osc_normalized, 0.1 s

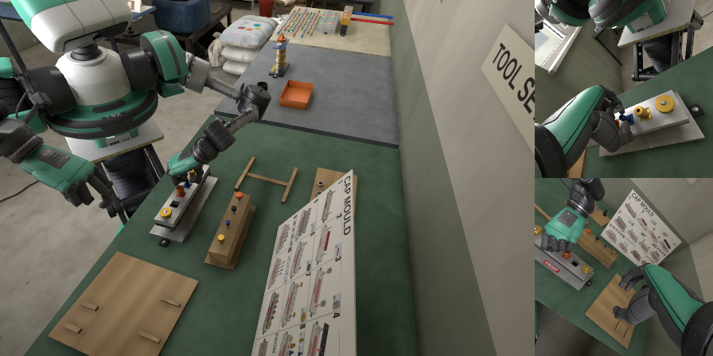R 436 -133 235, 0 1 -100, 71 70 0, 39, tips 14 20 124, 24 74 125, 6 74 125, -10 40 66, -22 39 60. L 355 92 83, -3 -6 -100, 65 76 -6, 8, tips 18 -30 107, 18 -60 108, 6 -45 63, -10 -43 56, -22 -42 51. Base. Camera 968 -103 702, -56 46 -70, 60 80 4

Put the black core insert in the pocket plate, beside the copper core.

[0.000, 0.000, 0.000, 0.000, 0.000, 0.000, 0.19, 0.000, 0.000, 0.000, 0.000, 0.000, 0.000, 0.000, 0.000, 0.000, 0.000, 0.000, 0.000, 0.000, 0.000, 0.000, 0.000, 0.000, 0.000, 0.000, 0.000, 0.000, 0.81, 0.000, 0.000, 0.000, 0.000, 0.000, 0.000, 0.000, 0.000, 0.006, 0.000, 0.006, 0.025, -0.006, -0.006, 0.000, 0.000, 0.000, 0.000]
